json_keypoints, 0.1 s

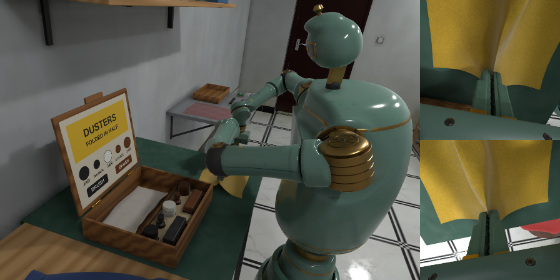R 327 -368 57, 0 1 -100, 99 -15 0, 2. L 360 -164 55, 0 -1 -100, -99 15 0, 2. Base. Camera 296 839 688, 11 -90 -43, -98 -17 10
{"right": {"points": [327.2, -369.0, 177.0, 316.1, -366.6, 57.0, 338.4, -370.0, 57.0]}, "left": {"points": [359.6, -163.4, 175.4, 348.6, -162.8, 55.3, 370.7, -166.2, 55.4]}, "base": [0.0, 0.0, 0.000]}

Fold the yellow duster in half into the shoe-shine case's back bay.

{"right": {"points": [331.2, -369.1, 193.5, 321.4, -366.9, 73.5, 341.1, -370.0, 73.5]}, "left": {"points": [363.7, -159.1, 192.9, 354.1, -158.6, 72.9, 373.9, -161.7, 72.9]}, "base": [0.1, -0.1, 0.000]}
